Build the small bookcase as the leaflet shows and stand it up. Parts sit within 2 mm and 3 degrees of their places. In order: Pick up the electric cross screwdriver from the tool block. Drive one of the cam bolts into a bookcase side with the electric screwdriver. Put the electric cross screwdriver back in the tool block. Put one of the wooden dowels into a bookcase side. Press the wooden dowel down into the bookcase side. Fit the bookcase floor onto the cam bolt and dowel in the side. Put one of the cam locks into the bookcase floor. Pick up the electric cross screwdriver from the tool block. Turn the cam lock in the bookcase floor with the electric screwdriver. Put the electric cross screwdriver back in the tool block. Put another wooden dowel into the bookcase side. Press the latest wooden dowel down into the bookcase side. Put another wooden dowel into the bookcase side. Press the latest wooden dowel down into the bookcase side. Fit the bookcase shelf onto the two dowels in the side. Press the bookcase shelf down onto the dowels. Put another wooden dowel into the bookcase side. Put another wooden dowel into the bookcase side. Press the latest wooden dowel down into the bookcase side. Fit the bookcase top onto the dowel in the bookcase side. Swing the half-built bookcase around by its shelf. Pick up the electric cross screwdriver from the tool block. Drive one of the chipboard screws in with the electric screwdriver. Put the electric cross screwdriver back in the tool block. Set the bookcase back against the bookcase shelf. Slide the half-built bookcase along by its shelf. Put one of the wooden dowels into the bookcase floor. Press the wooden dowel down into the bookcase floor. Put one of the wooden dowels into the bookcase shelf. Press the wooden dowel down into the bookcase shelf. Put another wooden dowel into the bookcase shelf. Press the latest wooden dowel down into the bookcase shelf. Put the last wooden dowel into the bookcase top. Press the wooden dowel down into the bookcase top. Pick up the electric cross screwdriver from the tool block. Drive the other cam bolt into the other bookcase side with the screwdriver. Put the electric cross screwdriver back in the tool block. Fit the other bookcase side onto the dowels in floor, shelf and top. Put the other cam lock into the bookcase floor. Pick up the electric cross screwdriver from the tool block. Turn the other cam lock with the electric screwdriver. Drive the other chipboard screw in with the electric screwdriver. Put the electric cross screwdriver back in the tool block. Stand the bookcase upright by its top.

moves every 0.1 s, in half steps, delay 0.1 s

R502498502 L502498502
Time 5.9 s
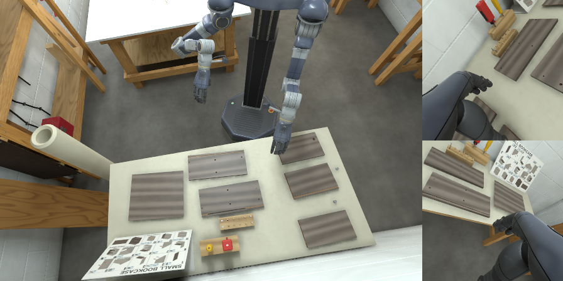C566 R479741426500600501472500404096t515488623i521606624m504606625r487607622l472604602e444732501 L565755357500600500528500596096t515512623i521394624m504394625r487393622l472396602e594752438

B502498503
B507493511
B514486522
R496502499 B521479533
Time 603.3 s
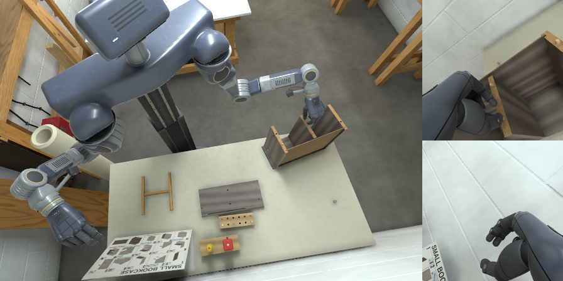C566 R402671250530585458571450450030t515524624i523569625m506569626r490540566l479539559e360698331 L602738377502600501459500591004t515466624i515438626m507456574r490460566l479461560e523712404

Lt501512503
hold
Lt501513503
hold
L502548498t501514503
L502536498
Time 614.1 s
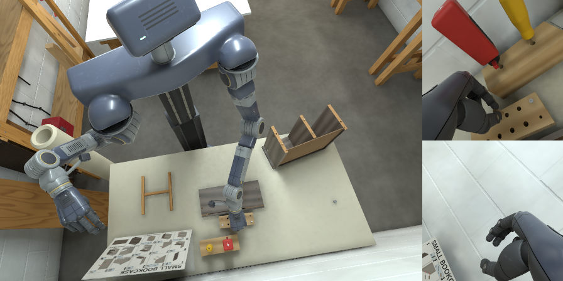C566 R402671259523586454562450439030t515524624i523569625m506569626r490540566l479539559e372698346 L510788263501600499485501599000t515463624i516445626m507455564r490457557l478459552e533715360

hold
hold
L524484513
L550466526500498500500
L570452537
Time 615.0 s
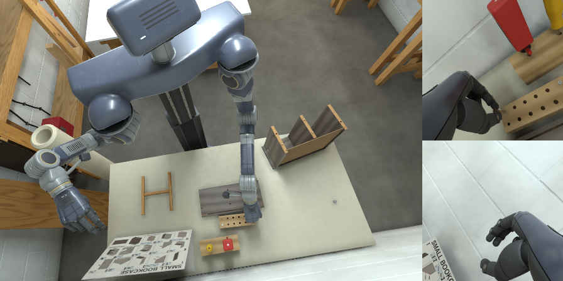C566 R402671259523586454562450439030t515524624i523569625m506569626r490540566l479539559e372698346 L531775273500600499483501598000t515463624i516445626m507455564r490457557l478459552e525719378

L586444543500498500500
L585446545
L585446545502498500500
L585444545
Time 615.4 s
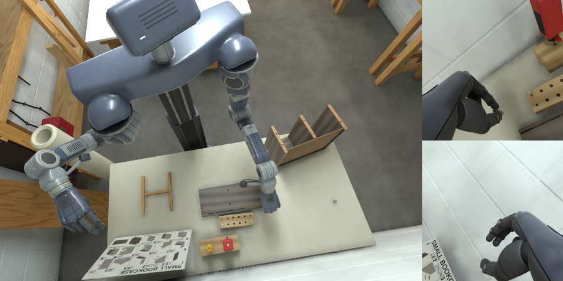C566 R402671259523586454562451439030t515524624i523569625m506569626r490540566l479539559e372698346 L549762282500600499481501598000t515463624i516445626m507455564r490457557l478459552e520719381

L587444545e531498502
L585444545500498500500e541496505
L585444545
L583448549500498500500
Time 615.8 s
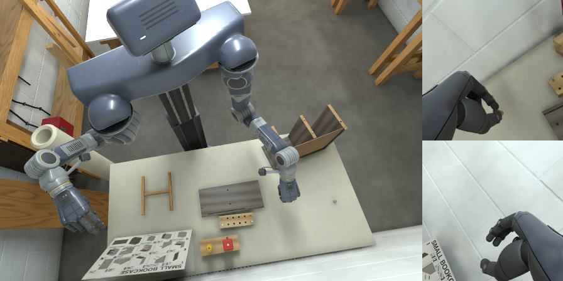C566 R402671259523586454562451439030t515524624i523569625m506569626r490540566l479539559e372698346 L568750292500600499480501598000t515463624i516445626m507455564r490457557l478459552e528719382

L582454556500496500500
L579462564500496500500
L578468570502496500500
L577470575502494500500
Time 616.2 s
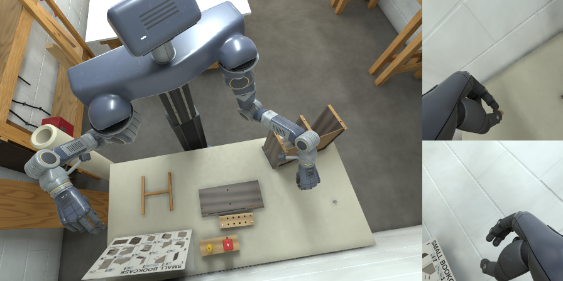C566 R402671259523586454562451439030t515524624i523569625m506569626r490540566l479539559e372698346 L586741304500600499478501597000t515463624i516445626m507455564r490457557l478459552e535717383

L577470575500494500500
L577470575500494500500e543484522
L577470575500494500500e548480526
L577470575500494500500
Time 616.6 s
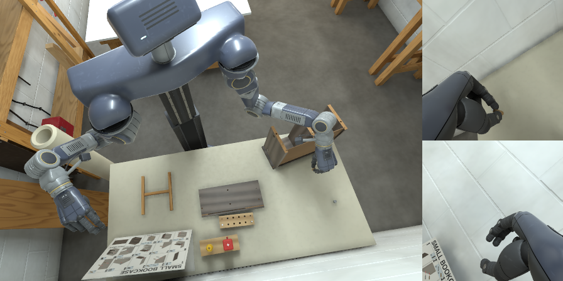C566 R402671259523586454562451439030t515524624i523569625m506569626r490540566l479539559e372698346 L603734320500600500473500596000t515463624i516445626m507455564r490457557l478459552e544714388

L576470573
L576470573502496500500
L577470575502494500500
L571480579500494500500
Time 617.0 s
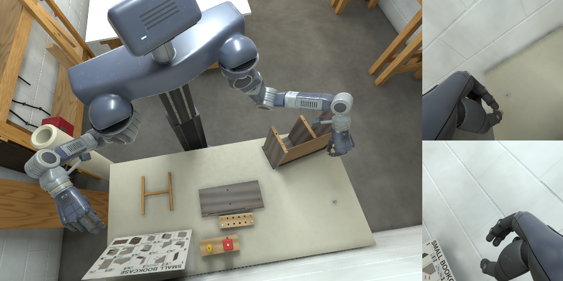C566 R402671259523586454562451439030t515524624i523569625m506569626r490540566l479539559e372698346 L620728336500600500470500595000t515463624i516445626m507455564r490457557l478459552e554707392

L564490584500494500500
L555508592500492500500e518478530
L545522597500492500500e508482531
L539528598500494500500e506484527
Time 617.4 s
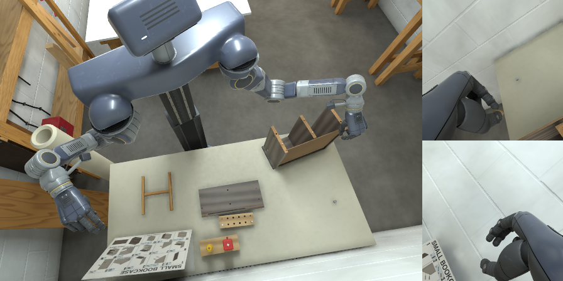C566 R402671259523586454562451439030t515524624i523569625m506569626r490540566l479539559e372698346 L634728355499600500465500594000t515463624i516445626m507455564r490457557l478459552e559702398

L539526594500494498500e509482525
L533522580500494498500
L524518561502494500500
L512510533
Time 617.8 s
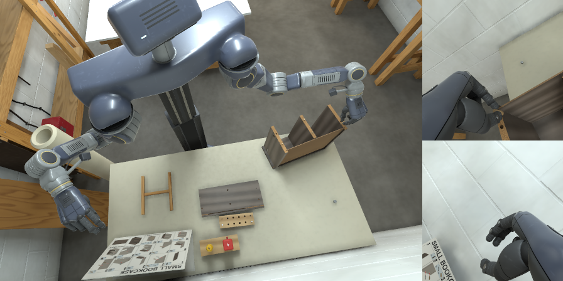C566 R402671259523586454562451439030t515524624i523569625m506569626r490540566l479539559e372698346 L642733373499600499461500592000t515463624i516445626m507455564r490457557l478459552e561698403

hold
hold
hold
L498498500
